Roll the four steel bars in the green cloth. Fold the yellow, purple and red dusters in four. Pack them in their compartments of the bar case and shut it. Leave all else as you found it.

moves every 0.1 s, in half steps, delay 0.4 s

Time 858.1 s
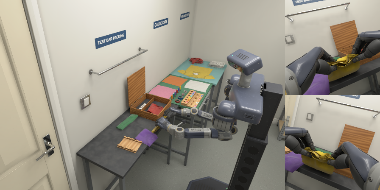C529 R551730585427568487433435537000t518537626i519551626m504548625r487547622l472549609e675731555 L539730566474567569566565462000t515464626i522449626m502450627r487453622l472451609e644713515

R497488502495500491500 L496486500495500491500
R500492500497500495500 L497492499497500495500
R501496497499500498500
R501498497
hold
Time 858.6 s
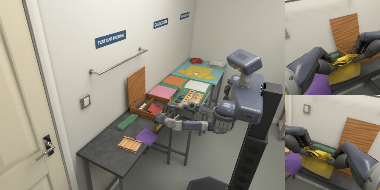C529 R548725587439577481424451544000t518537626i519552626m504548625r487547622l472549609e668732570 L537725567486577563575549456000t515464626i522449626m502450627r487453622l472451609e638707524

Lt502474490
hold
hold
hold
hold
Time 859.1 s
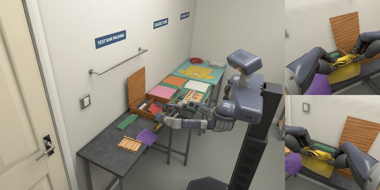C529 R548724587441578480423453544000t518537626i519552626m504548625r487547622l472549609e667732572 L536724567488578561576547456000t515464626i522449626m502450627r487453622l472451609e637706526

Re497498495
R502492499e497492495 L502492499e500492500
R501480497e497480499 L502480499e500480500
R502466499e498466501 L501466497e500468500
R502454499e498458504 L501454497e498458501
R501446497e495456508 L501444497e498454504
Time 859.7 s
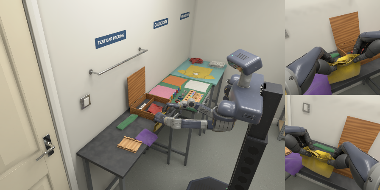C529 R548724587441578480423453544000t518537626i519552626m504548625r487547622l472549609e667732571 L536724567488578561576547456000t515464626i522449626m502450627r487452622l472451609e637705526

R501448497e494458506 L502446499e498454504
R502454499e498458504 L502454499e499458503
R502458499e498458501 L501458497e500460500
R501458497e500458500 L501460497e500460500
R501456497e498458501 L501458497e500458500
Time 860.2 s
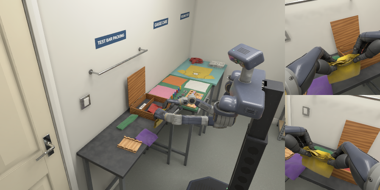C529 R548714587441578480423453544000t518537626i519552626m504548625r487547622l472549609e666723571 L536714567488578562576547456000t515464626i522449626m502450627r487452622l472451609e637696526

R501458497e498458501 L502458499e500458500
R501458497e500458500 L502458499e500458500
R502458499e500458500 L502458499e500458500
R502456499e499458503 L502456496e500458500
R502462499e502458499 L502462496e500460500
